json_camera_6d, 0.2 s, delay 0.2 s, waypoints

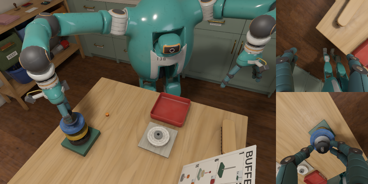R -256 76 663, 9 70 71, -49 -59 64, 42, tips 0 -30 146, 12 29 147, -12 29 146. L 421 -46 761, 8 71 70, -97 21 -10, 126, tips 0 75 145, 12 -74 147, -12 -74 147. Base. Camera 690, -8 -70 -71
{"right": {"position": [-0.256, 0.076, 0.663], "rotation": [-0.865, 0.406, -0.295, -0.494, -0.587, 0.642], "gripper": 0.042, "thumb": [0.000, -0.030, 0.146], "index": [0.012, 0.029, 0.147], "middle": [-0.012, 0.029, 0.146]}, "left": {"position": [0.421, -0.046, 0.761], "rotation": [0.214, 0.675, -0.706, -0.974, 0.206, -0.097], "gripper": 0.126, "thumb": [0.000, 0.075, 0.145], "index": [0.012, -0.074, 0.147], "middle": [-0.012, -0.074, 0.147]}, "base": [0.000, 0.000, 0.000]}

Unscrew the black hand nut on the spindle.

{"right": {"position": [-0.255, 0.077, 0.664], "rotation": [-0.996, 0.078, 0.049, -0.022, -0.712, 0.702], "gripper": 0.042, "thumb": [0.000, -0.030, 0.146], "index": [0.012, 0.029, 0.147], "middle": [-0.012, 0.029, 0.146]}, "left": {"position": [0.421, -0.045, 0.762], "rotation": [0.214, 0.676, -0.705, -0.974, 0.204, -0.100], "gripper": 0.126, "thumb": [0.000, 0.075, 0.145], "index": [0.012, -0.074, 0.147], "middle": [-0.012, -0.074, 0.147]}, "base": [0.000, 0.000, 0.000]}
